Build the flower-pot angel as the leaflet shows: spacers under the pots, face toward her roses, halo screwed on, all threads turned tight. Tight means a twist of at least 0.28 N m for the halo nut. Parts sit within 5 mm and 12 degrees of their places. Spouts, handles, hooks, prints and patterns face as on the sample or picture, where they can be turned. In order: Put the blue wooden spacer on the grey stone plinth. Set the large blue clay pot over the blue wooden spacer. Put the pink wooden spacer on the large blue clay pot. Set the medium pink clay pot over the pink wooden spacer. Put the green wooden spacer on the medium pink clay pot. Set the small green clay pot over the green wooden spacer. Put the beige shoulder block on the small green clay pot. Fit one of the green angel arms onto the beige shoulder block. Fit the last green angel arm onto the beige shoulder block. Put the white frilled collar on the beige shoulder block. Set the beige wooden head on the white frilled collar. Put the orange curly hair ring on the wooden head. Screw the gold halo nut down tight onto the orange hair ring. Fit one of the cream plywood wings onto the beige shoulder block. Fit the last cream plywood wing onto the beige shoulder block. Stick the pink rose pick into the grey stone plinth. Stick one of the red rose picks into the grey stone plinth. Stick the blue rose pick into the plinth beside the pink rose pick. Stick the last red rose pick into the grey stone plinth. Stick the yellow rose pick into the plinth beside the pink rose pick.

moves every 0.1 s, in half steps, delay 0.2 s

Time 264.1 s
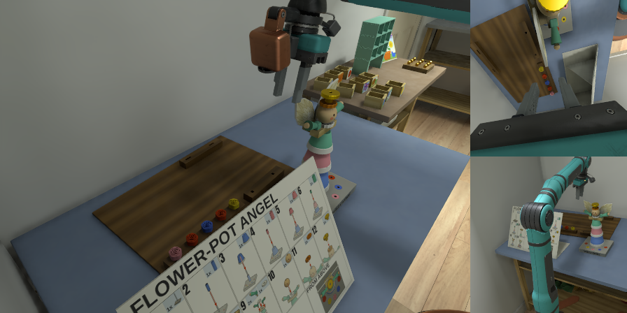C535 R528571397491599490570499429038

R418564420513504487500
R418564421512502487500
R419566423515502487500
R420570427515502487500
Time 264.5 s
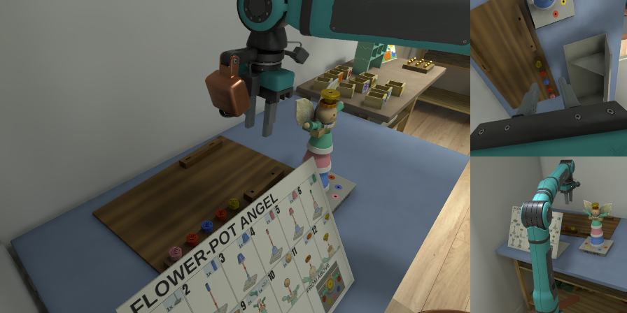C535 R513583384499600498569499427038

R421576432514502488500
R421580435512502487500
R424584438512504487500
R427588441512504487500
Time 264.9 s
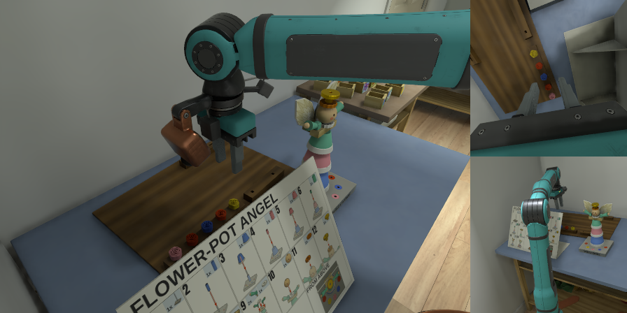C535 R498596371508599507568500426038

R429594447512504487500
R432596450512502487500
R438594459512502486500
R447586464509502489500
